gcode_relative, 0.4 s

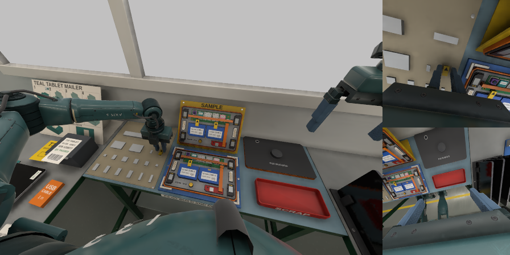R 386 -255 1058, 0 0 -100, 0 -100 0, 110. L 457 226 778, 1 0 -100, 0 -100 0, 22. Base. Head 12 43. Camera 110 17 1266, 71 15 -69, 21 -98 0

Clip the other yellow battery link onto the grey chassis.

T2 G91 G1 X0.0 Y0.1 Z-5.7
